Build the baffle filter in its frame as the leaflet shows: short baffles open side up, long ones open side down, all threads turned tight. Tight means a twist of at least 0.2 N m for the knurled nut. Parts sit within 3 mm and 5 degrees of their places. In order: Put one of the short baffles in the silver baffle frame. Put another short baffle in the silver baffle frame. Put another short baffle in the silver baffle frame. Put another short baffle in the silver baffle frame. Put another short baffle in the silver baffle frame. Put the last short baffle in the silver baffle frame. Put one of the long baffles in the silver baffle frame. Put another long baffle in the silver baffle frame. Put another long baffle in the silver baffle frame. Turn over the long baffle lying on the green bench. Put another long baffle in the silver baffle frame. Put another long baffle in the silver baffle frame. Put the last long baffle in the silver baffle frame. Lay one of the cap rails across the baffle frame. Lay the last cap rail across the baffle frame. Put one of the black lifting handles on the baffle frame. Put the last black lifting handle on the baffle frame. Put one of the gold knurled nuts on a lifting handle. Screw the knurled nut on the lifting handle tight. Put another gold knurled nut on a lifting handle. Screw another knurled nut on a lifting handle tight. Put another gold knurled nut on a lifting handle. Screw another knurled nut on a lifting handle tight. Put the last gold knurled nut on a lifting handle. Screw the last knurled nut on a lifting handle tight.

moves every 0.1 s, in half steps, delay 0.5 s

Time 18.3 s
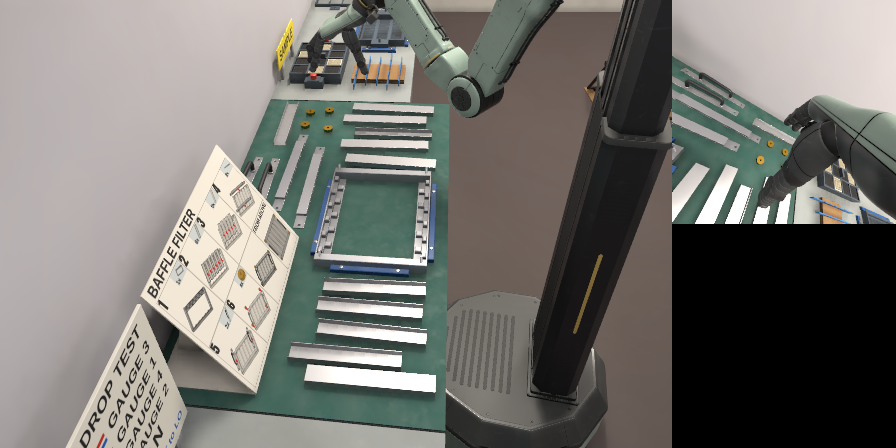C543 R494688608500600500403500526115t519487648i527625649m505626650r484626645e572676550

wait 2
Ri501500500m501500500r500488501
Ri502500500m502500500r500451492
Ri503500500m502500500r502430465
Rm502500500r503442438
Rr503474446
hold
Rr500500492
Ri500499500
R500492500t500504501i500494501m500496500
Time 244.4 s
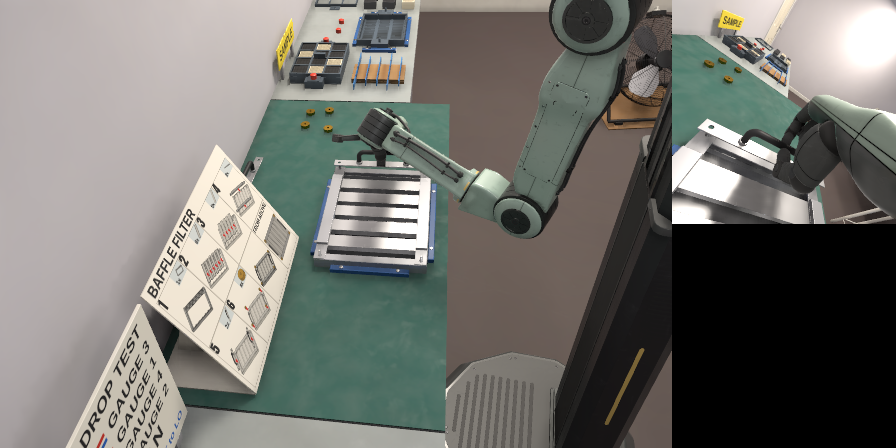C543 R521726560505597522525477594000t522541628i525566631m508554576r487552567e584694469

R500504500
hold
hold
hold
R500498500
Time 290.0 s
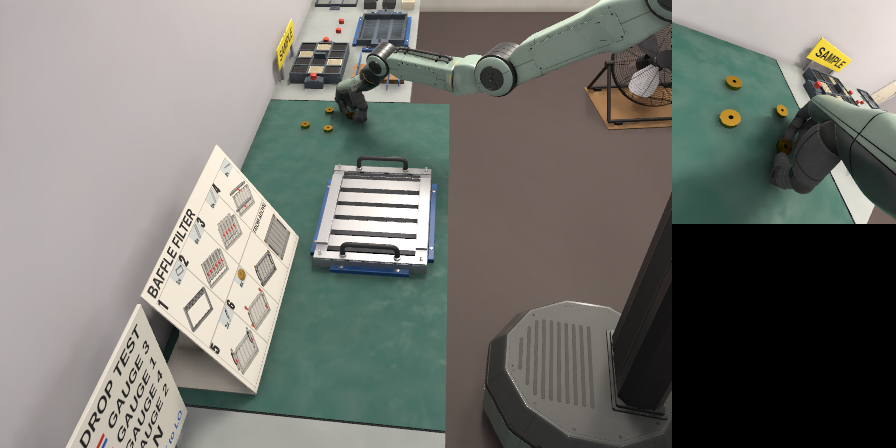C543 R501745635500600500439500580012t522533629i524576631m507552589r487549580e588670561

Rt500505499i501493498m500500496r500500497
R500498500m500500496r500500497
R500488500m500500496r500500497
R501474498t500505498m500500496r500501497
R506460487
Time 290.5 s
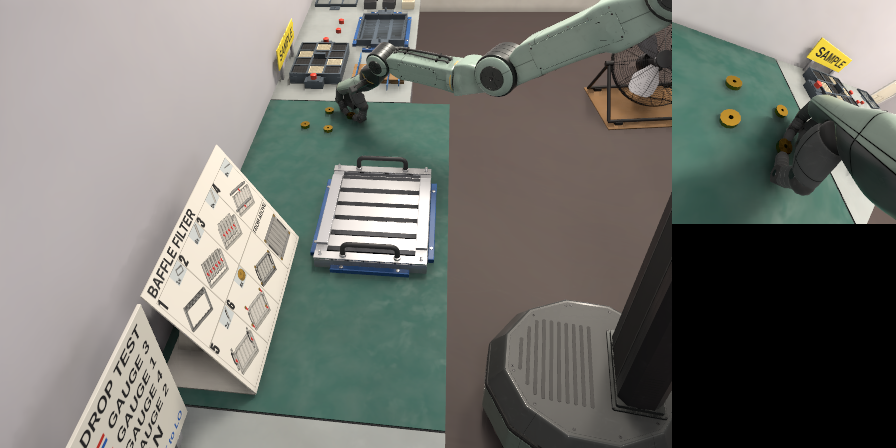C543 R501745635500600500439500580009t523535628i524575630m508552586r487549577e588670561

R515452476m500501497r500501497
R524458463500498500500
R531472453m500501498r500501497
R534480448498496499500
R536482442
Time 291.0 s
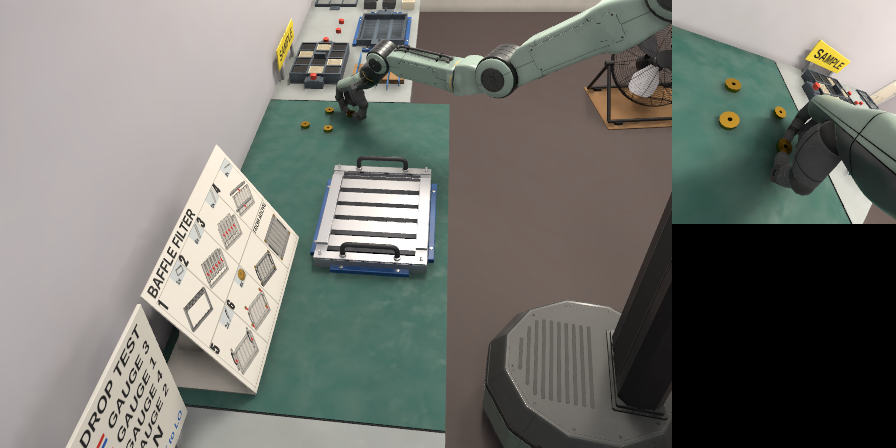C543 R501742635500600500439500580009t523535629i524574631m508552580r487549572e589671560

R544488428498496499500
R552492417498494499500
R559494410498494499500
R561498404498494499500
R562502402497494498500
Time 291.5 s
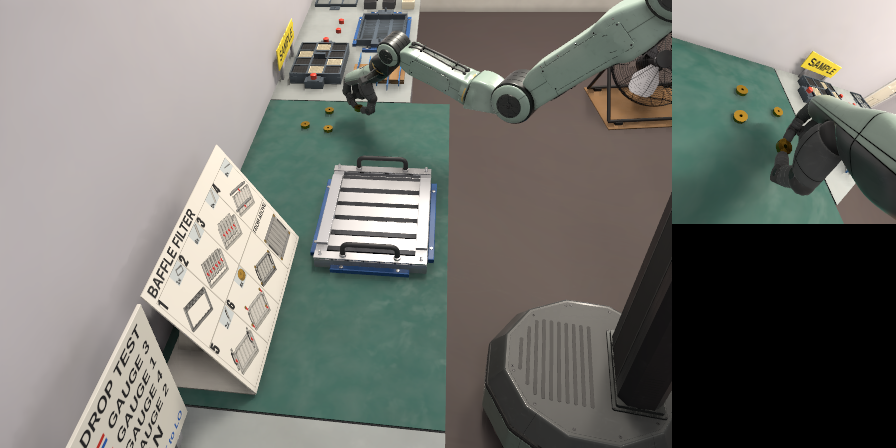C543 R508732625499600501438499579010t523535629i524574631m508553576r487551568e598684551

R562502402498494496500
R562502402500494497500
R562502402498494499500
R564502403497494498500
R561502408497494498500
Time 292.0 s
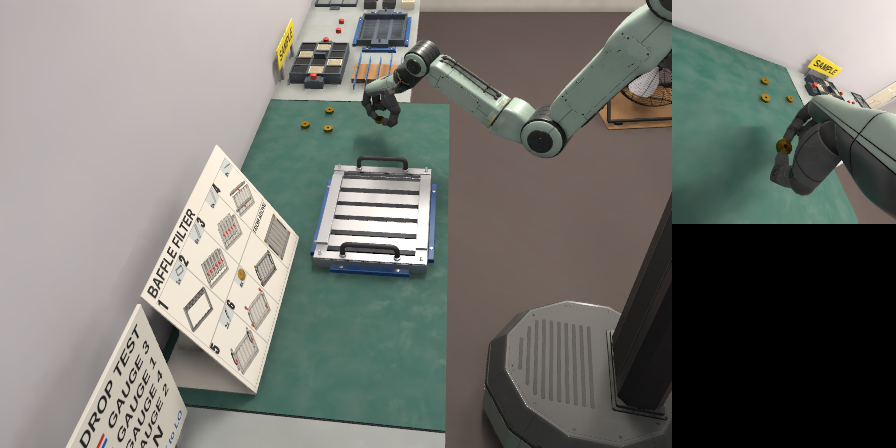C543 R523729602498600501435498576010t523535629i524574631m508553576r487551567e615698535

R552504419
R543506432498496499500
R529510452498496499500
R518516471
R508512486
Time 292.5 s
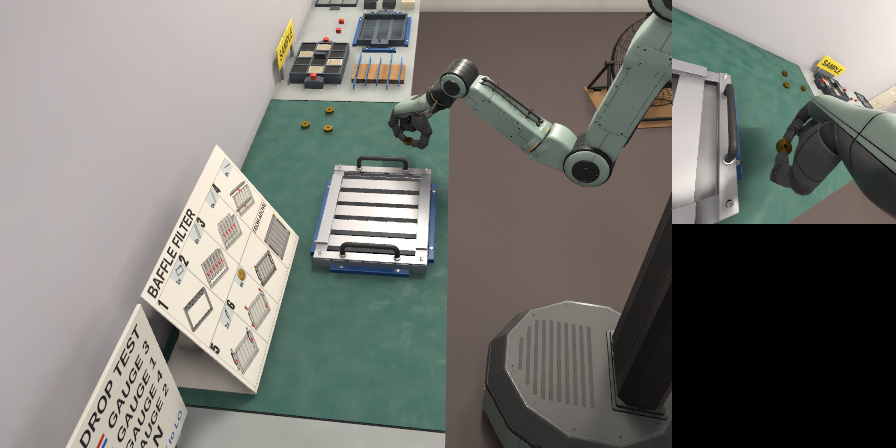C543 R540729575499600501431499572010t523535629i524574631m508553576r487551567e635706518

hold
R500500500498498499500
hold
hold
hold
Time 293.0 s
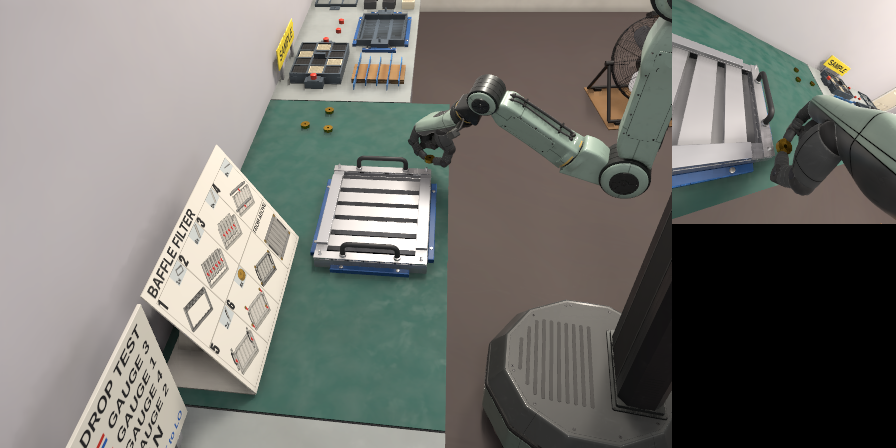C543 R551732558499600501428499570010t523535629i524574631m508553576r487551567e650707511

hold
hold
R501500498
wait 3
R498500499
R495500497500502503500
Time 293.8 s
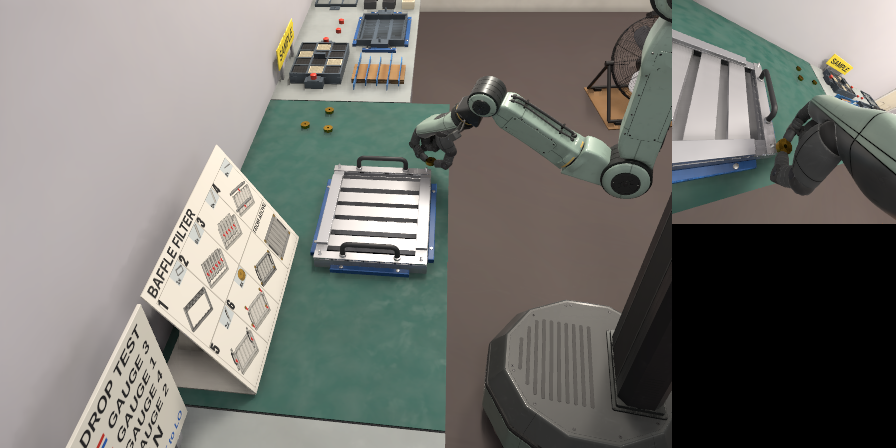C543 R551732558500600500428500569010t523535629i524574631m508553576r487551567e650707511

R493502495
R493502495
R491500496
R491502496
R492502497
R497502498
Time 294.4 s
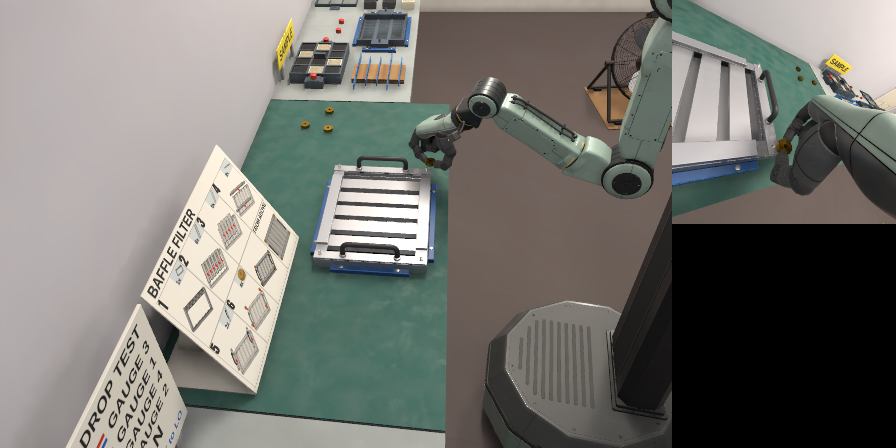C543 R550732557499600500428499570010t523535629i524574631m508553576r487551567e650707510

R500504500
R500508500
R500508500
R501508498
R501508498
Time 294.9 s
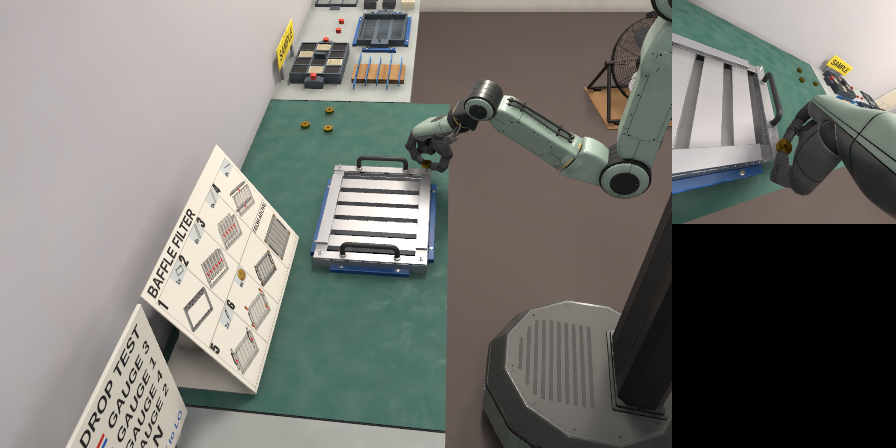C543 R548733556499600500428499570010t523535629i524574631m508553576r487551567e649707511

R501508498
R501506498500508503500
R501502498500522503500
R501500498500532500500
R501502498501536498500
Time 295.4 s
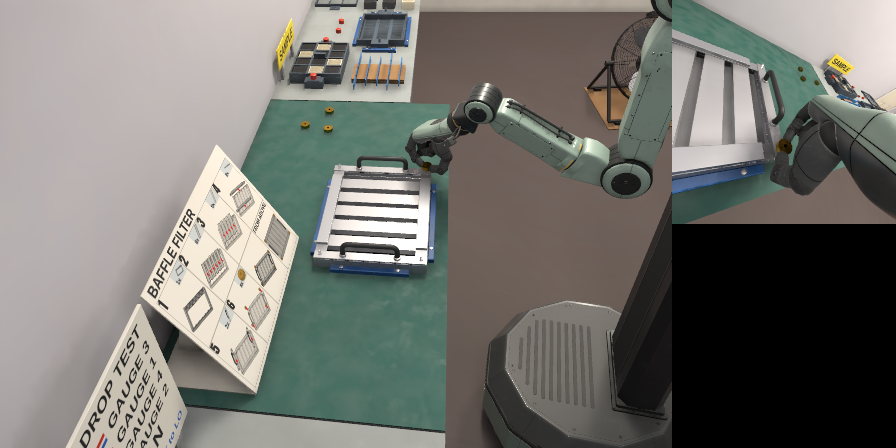C543 R548735556499600500428499570010t523535629i524574631m508553576r487551567e650707511

R502502497501536498500
R502500497500536500500
R501500498500536500500
R501500498498536499500
R502500497498534499500
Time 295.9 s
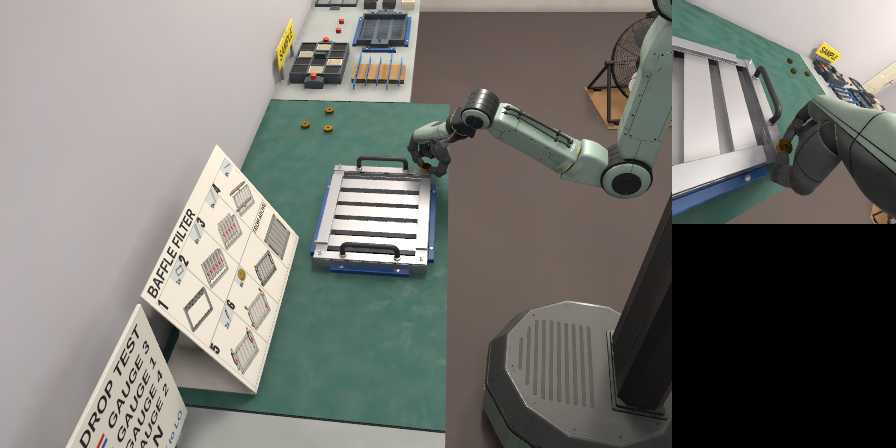C543 R548736556498600500442498582009t522536629i524575631m508553576r487551567e649707511

R501500498501526498500
R501500498501516498500
hold
hold
hold
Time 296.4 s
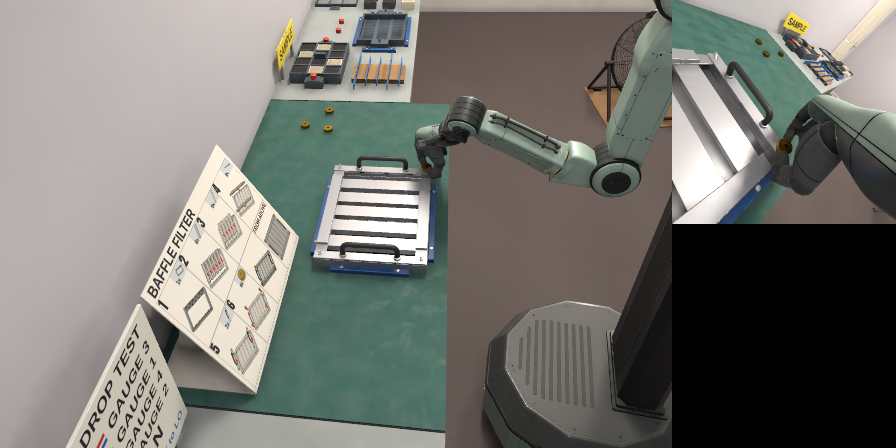C543 R549736556498600501473499596009t522536629i524575631m508553576r487551567e643707512

R500502497t500502499i501496498
Rt500501500i500499500
R501500496500496500500t500499500i500501500
R502496494500490500500
R502492494498482499500t500498500
R502488494498476499500t500498500i500499499
R503486492500474500500t500495500i500502499
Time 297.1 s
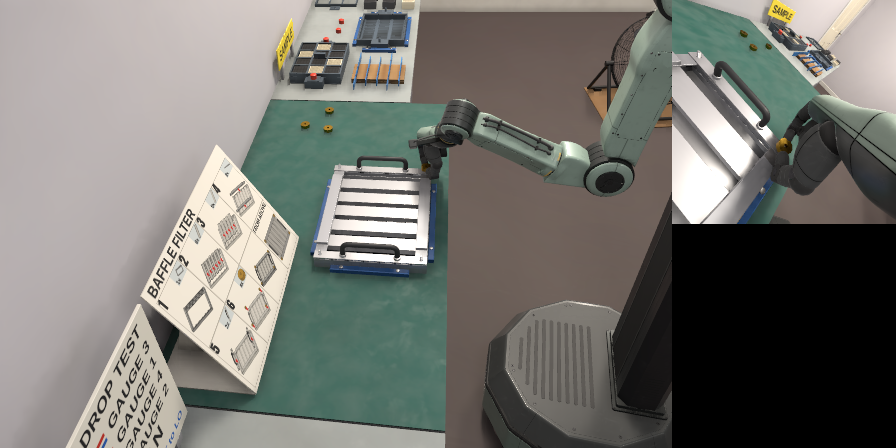C543 R549736556498600501483498599009t522536629i524575631m508553576r487551567e639707512

R503486492500476500500t500493500i499506497m500499506r500498505
R503488492500476500500t500490500i499509497m500500507r500497507
R503490495500474500500t498490506i498511501m500501508r500498509
R504490498500478500500t496490511i498508507m500500507r500500507
R507494497500482500500t497490515i498509514m500499506
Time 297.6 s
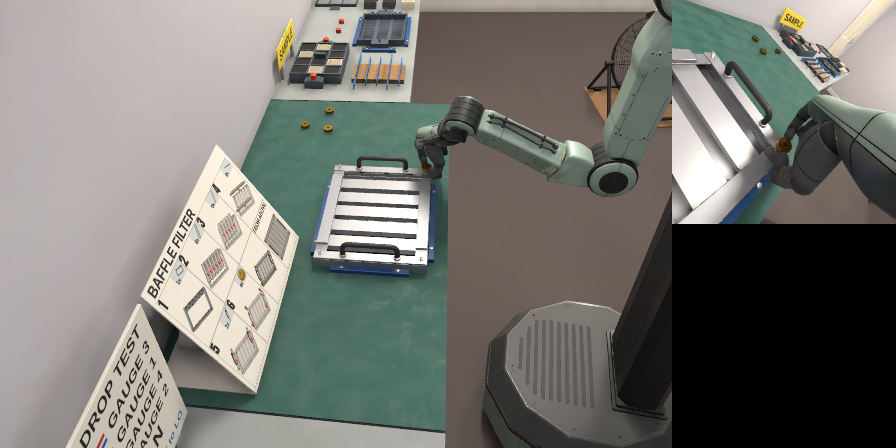C543 R549735555499600500471500596014t522534629i523580632m508553576r487551567e642707512

R505496496500482500500t499491513i499505516r500500502
R505498496500482500500t503495509r500500501
R505500496500490500500t502499503i500502505m500500501
R505500493t501501501
R504500488t499499500
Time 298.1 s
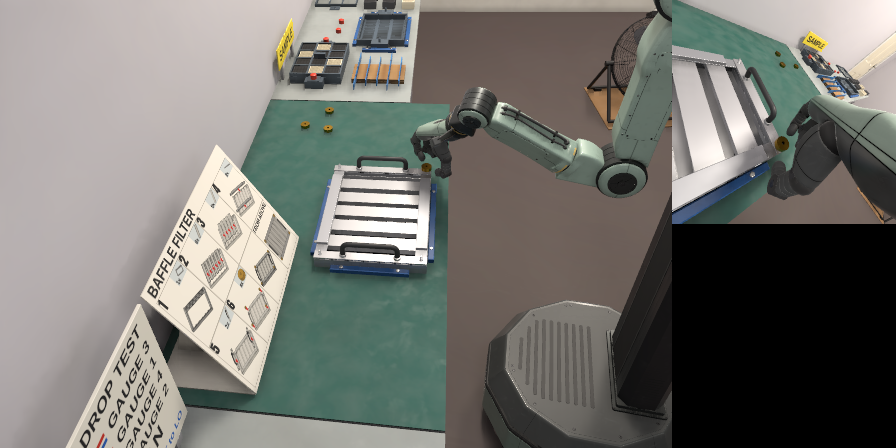C543 R550732553500600500450500587034t520520635i521593633m508553585r487548577e647707511

R504500483500498500500
R513500489t499499500
R522500496
R525500496
R526502491i500493501
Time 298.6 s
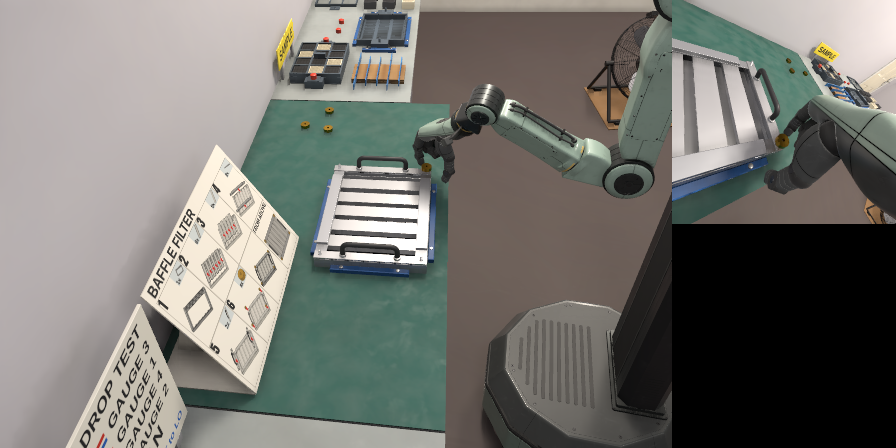C543 R551731552500600500440500580045t521512648i520601650m508552589r487548579e650707511

R522502486i501490501
R517500480i501489501
R507500476i502489500
R499500474i502492500
R493500475i502496500
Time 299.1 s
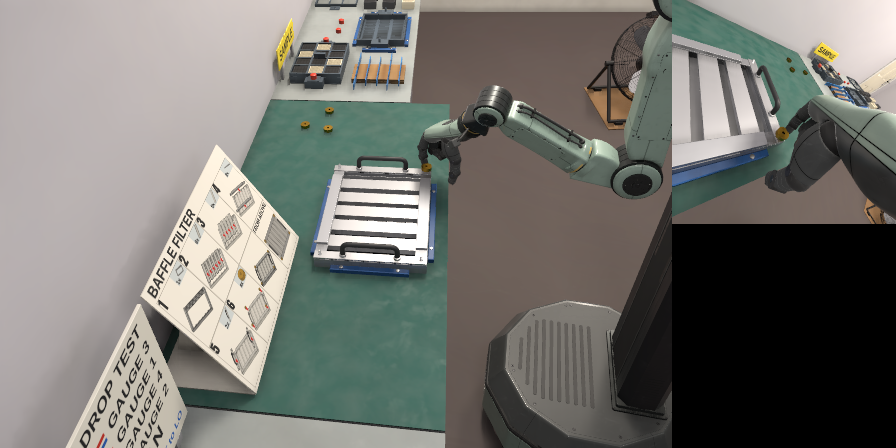C543 R555731550500600500440500580051t519511648i519608649m508552590r487548579e654707510

R487500481i502500500
R482500487i500504500
R480500491i499505500
R478500497i499505500
R479500505i499504500
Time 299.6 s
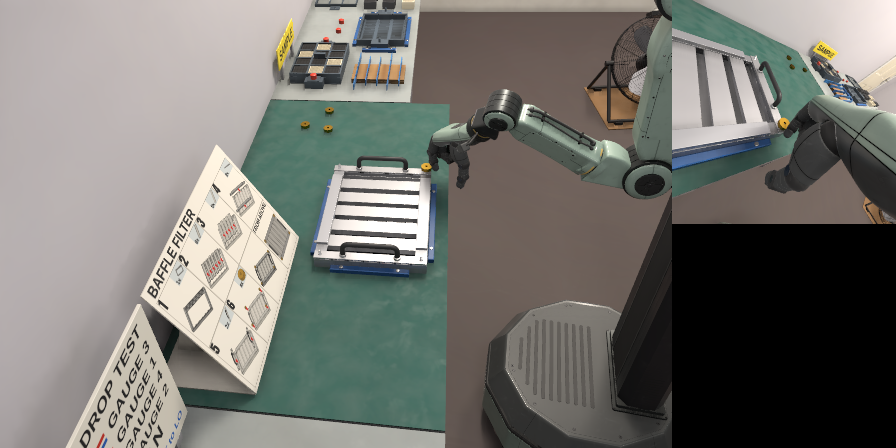C543 R559731545500600500440500580045t519511648i519596650m508552590r487548579e659707509

R481500513i500504500
R483500520i499506500
R493500524i499508500
R500500527i498508500
R509500526500502500500i498509499
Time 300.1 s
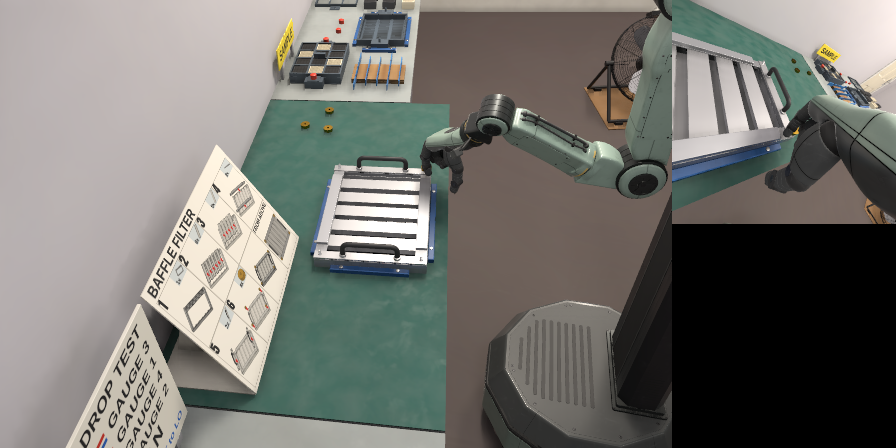C543 R554731541500600500440500580046t520511648i520598650m508552590r487548579e655707510

R517500524i497507499
R522500518i497501499
R525500510i497497500
R526500501i498494500
R523502495i500493501
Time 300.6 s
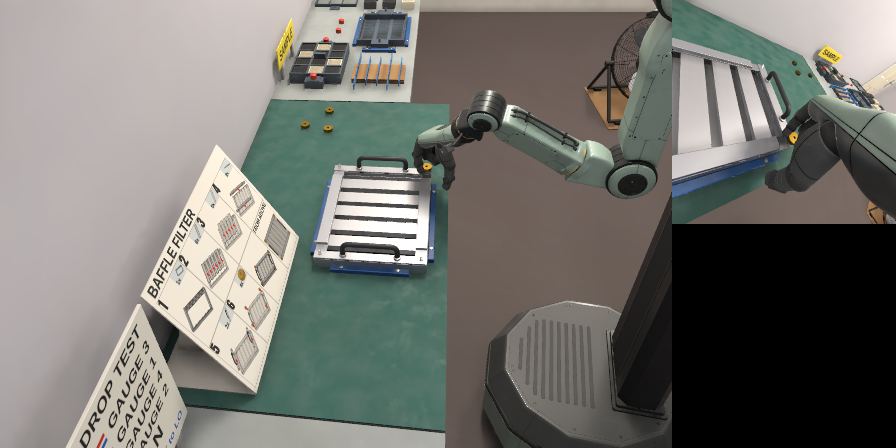C543 R550731545500600500439500579046t520511648i522600650m508552590r487548579e651707511

R518502488i501492501
R516500482i502491501
R509500477i502490501
R501500474i503490501
R494500474
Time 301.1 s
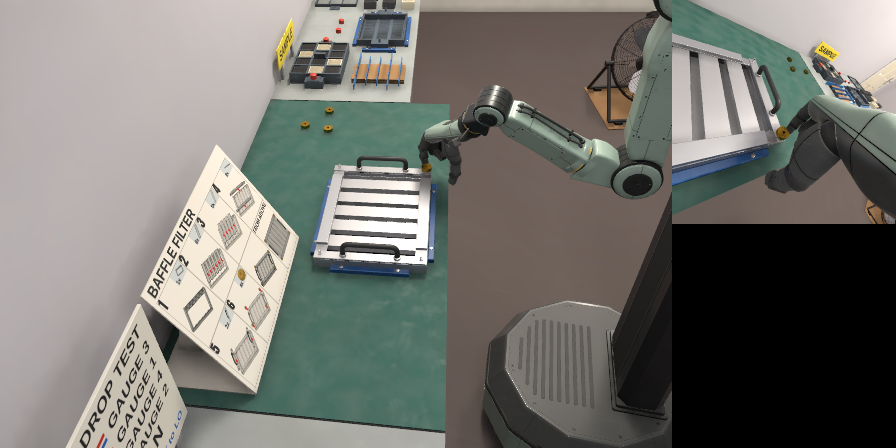C543 R555731549500600500440500580051t519511648i517609649m508552590r487548579e655707510

R486502478
R480502486i501502500
R479500492i500504499
R480498498
R479500505i499505500
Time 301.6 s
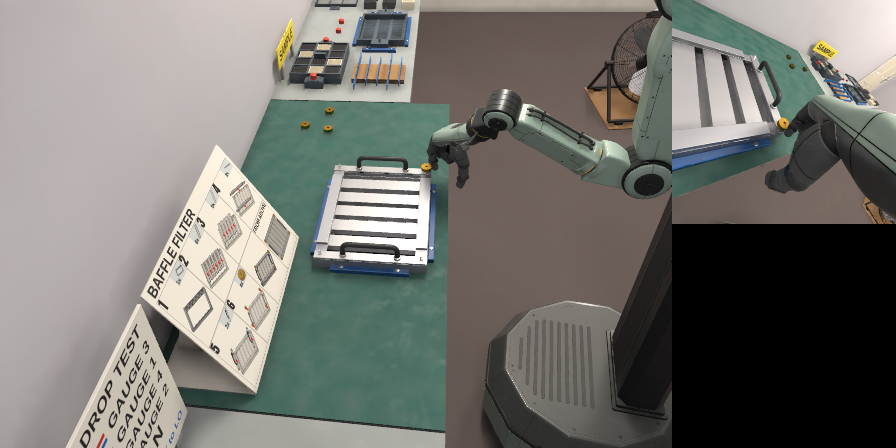C543 R559731545500600500440500580046t519511648i518599650m508552590r487548579e659707509

R481500513i499505500
R484500518i499507500
R493500524i499508500
R500500527i498508500
R509500526i497508500
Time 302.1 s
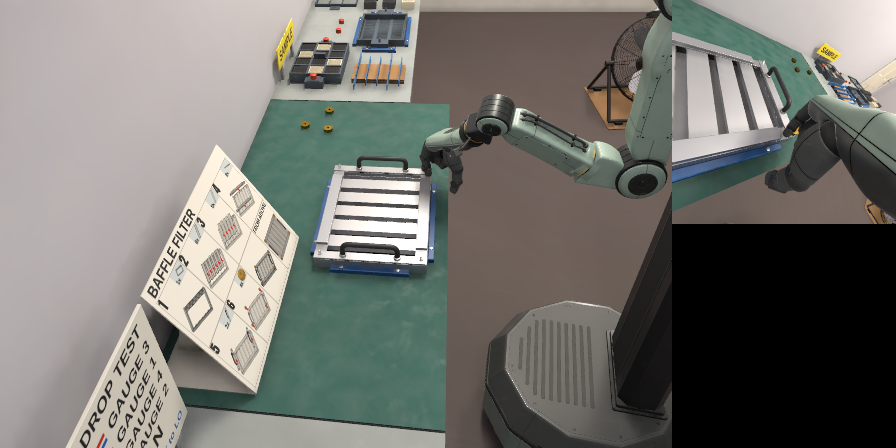C543 R554731541500600500440500580045t520511649i520598650m508552590r487548579e655707510

R517500524
R522500518
R525500510i498496499
R524500500i499494500
R523500495i500493500
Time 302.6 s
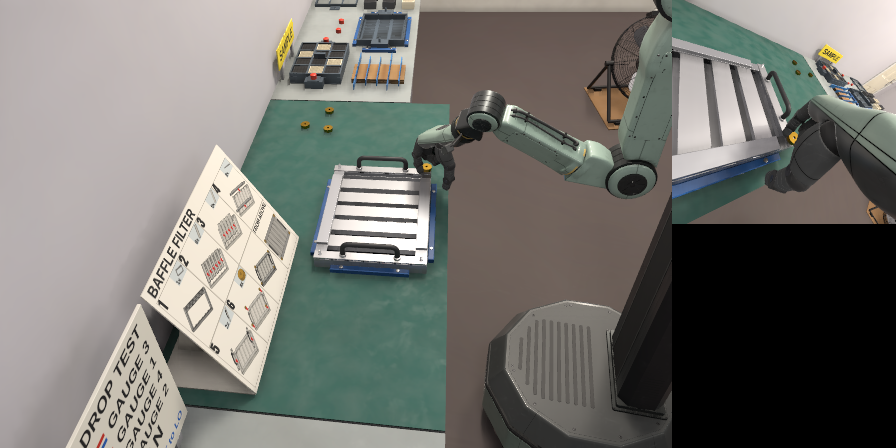C543 R550731545500600499439500579047t520511648i522601650m508552590r487548579e651707511

R521500488i501492500
R516502482i502491500
R509500477i502491501
R501500474i502491501
R491502474i503494501
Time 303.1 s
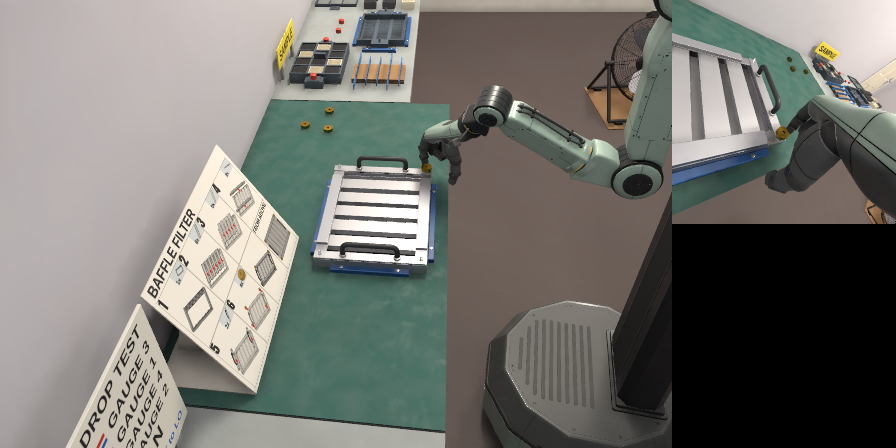C543 R555731550500600500440500580051t519511648i517609649m508552590r487548579e654707510

R486502478
R483500486i501502500
R481500492i500504500
R480500498i499505500
R478500504
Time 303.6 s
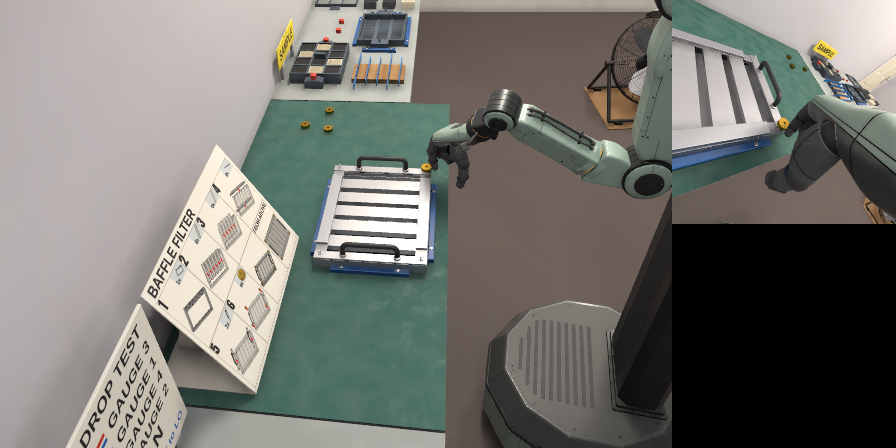C543 R559731545500600500440500580046t520511648i518599650m508552590r487548579e659707509

R481500513i499505500
R483500520i499506500
R493500524i499508499
R500500527i498508499
R509500526
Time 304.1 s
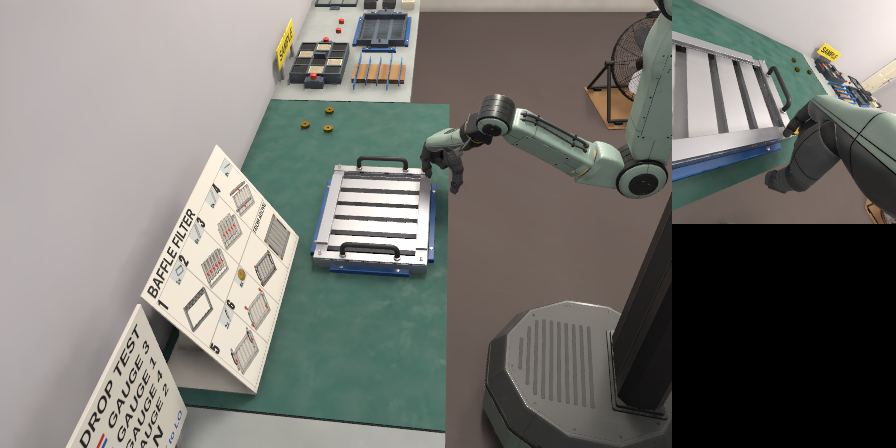C543 R554731541500600500440500580045t520511648i520598650m508552590r487548579e655707510

R517500524i497506499
R522500518i497500500
R523500509i498497500
R515500503i499494501
Ri500493501
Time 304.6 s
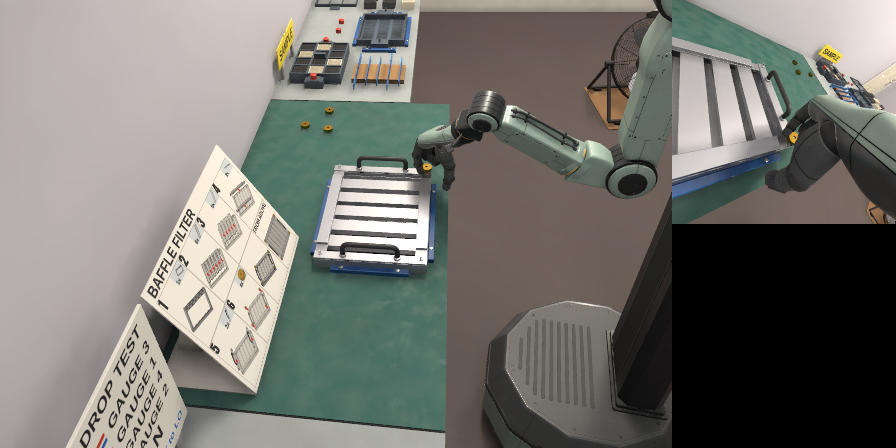C543 R550732545500600499439500579047t520511648i522601650m508552590r487548579e651707511

R503500500i500492501
Ri501491501
Ri501490500
R501500498i502490500
R505500496i502490500
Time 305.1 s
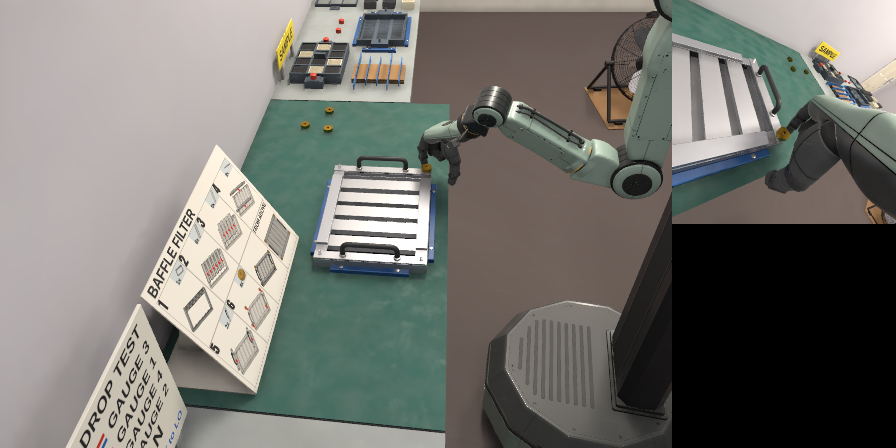C543 R554731550500600500440500580051t519511648i518609649m508552590r487548579e654707510

R513500492i503490501
R519500487i503489501
R518500481i503488501
R513500478
R504500473i503492500
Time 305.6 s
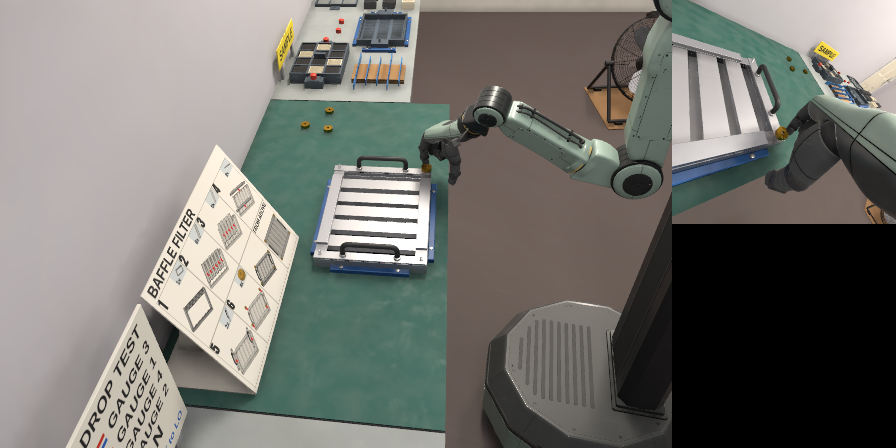C543 R555731550500600500440500580049t519511648i517605649m508552590r487548579e654707510

R496502475i502498500
R491502479i500505500
R487500484i499508500
R484498488
R479500495
